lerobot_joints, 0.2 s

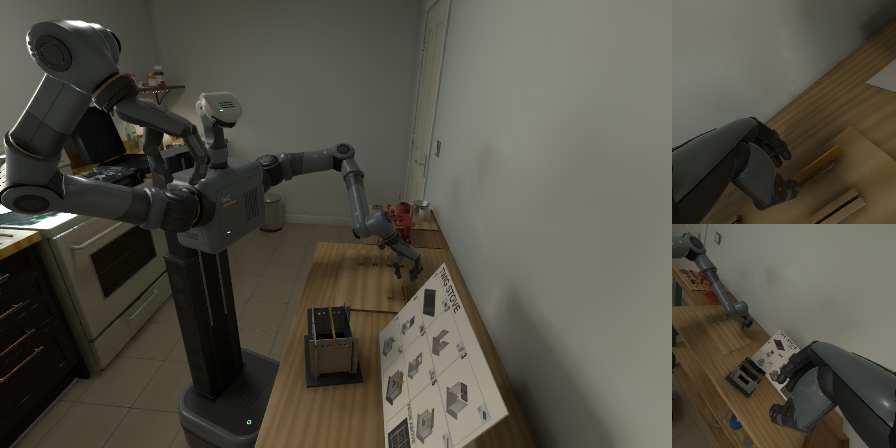R joints 75 129 -27 101 146 -97 -13, 338 -387 542, 1 4 -100, 80 60 3, 28, tips 16 24 123, 26 69 124, 6 69 125, -15 69 121. L joints 88 62 -106 105 49 -57 100, 653 196 70, 0 0 -100, -94 -33 0, 28, tips 17 -25 123, 26 -69 124, 6 -69 125, -15 -69 121. Torso joints 667. Camera 815 -789 710, -37 83 -42, 91 41 2
{"right_j1.pos": 75.3, "right_j2.pos": 128.7, "right_j3.pos": -27.2, "right_j4.pos": 100.6, "right_j5.pos": 146.5, "right_j6.pos": -96.5, "right_j7.pos": -12.7, "right_grip.pos": 29, "right_thumb_x.pos": 16.3, "right_thumb_y.pos": 24.2, "right_thumb_z.pos": 123.1, "right_index_x.pos": 25.5, "right_index_y.pos": 69.1, "right_index_z.pos": 124.5, "right_middle_x.pos": 5.6, "right_middle_y.pos": 68.8, "right_middle_z.pos": 124.9, "right_ring_x.pos": -14.6, "right_ring_y.pos": 69.3, "right_ring_z.pos": 120.9, "left_j1.pos": 87.6, "left_j2.pos": 62.2, "left_j3.pos": -106.5, "left_j4.pos": 104.6, "left_j5.pos": 49.1, "left_j6.pos": -57.1, "left_j7.pos": 100.4, "left_grip.pos": 29, "left_thumb_x.pos": 17.0, "left_thumb_y.pos": -24.7, "left_thumb_z.pos": 123.2, "left_index_x.pos": 25.5, "left_index_y.pos": -68.6, "left_index_z.pos": 124.2, "left_middle_x.pos": 5.6, "left_middle_y.pos": -68.9, "left_middle_z.pos": 124.7, "left_ring_x.pos": -14.6, "left_ring_y.pos": -69.3, "left_ring_z.pos": 120.7, "t1.pos": 666.9}

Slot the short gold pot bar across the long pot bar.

{"right_j1.pos": 75.3, "right_j2.pos": 128.6, "right_j3.pos": -27.1, "right_j4.pos": 100.6, "right_j5.pos": 146.4, "right_j6.pos": -96.5, "right_j7.pos": -12.7, "right_grip.pos": 29, "right_thumb_x.pos": 17.1, "right_thumb_y.pos": 23.8, "right_thumb_z.pos": 122.9, "right_index_x.pos": 25.4, "right_index_y.pos": 68.6, "right_index_z.pos": 124.3, "right_middle_x.pos": 5.6, "right_middle_y.pos": 68.6, "right_middle_z.pos": 124.5, "right_ring_x.pos": -15.0, "right_ring_y.pos": 69.3, "right_ring_z.pos": 120.8, "left_j1.pos": 86.9, "left_j2.pos": 61.5, "left_j3.pos": -106.6, "left_j4.pos": 103.9, "left_j5.pos": 48.4, "left_j6.pos": -56.8, "left_j7.pos": 100.9, "left_grip.pos": 24, "left_thumb_x.pos": 17.0, "left_thumb_y.pos": -28.2, "left_thumb_z.pos": 124.2, "left_index_x.pos": 25.5, "left_index_y.pos": -66.6, "left_index_z.pos": 125.2, "left_middle_x.pos": 5.6, "left_middle_y.pos": -64.9, "left_middle_z.pos": 124.7, "left_ring_x.pos": -14.6, "left_ring_y.pos": -66.3, "left_ring_z.pos": 120.7, "t1.pos": 666.9}
